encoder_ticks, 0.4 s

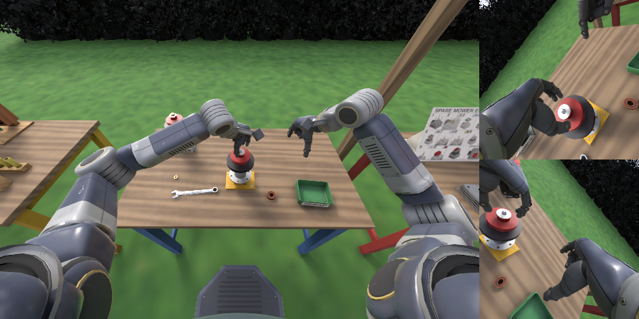R joints 52 68 -62 102 60 -85 17, 525 -208 1066, 0 0 -100, 94 34 0, 63, tips 15 -7 124, 15 100 125, 6 43 74, -10 40 66, -21 40 59. L joints 20 74 -74 92 50 -78 41, 535 -7 1031, 0 0 -100, -91 43 0, 53, tips 15 -13 125, 24 -80 126, 6 -81 126, -10 -40 66, -22 -39 59. Torso joints 616. Base. Head 0 50. Camera 111 -1 1473, 64 0 -77, 0 -100 0
2640,2824,1347,3211,2730,1078,2241,63,15,-7,124,15,100,125,6,43,74,-10,40,66,-21,40,59,2280,2894,1208,3099,2615,1159,2519,53,15,-13,125,24,-80,126,6,-81,126,-10,-40,66,-22,-39,59,616,0,0,2048,2049,2618

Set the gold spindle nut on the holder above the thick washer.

2639,2824,1347,3211,2730,1078,2241,63,15,-7,124,15,100,125,6,43,74,-10,40,66,-21,40,59,2268,2930,1247,3097,2648,1120,2512,53,15,-13,125,24,-80,126,6,-81,126,-10,-40,66,-22,-39,59,616,0,0,2048,2049,2617
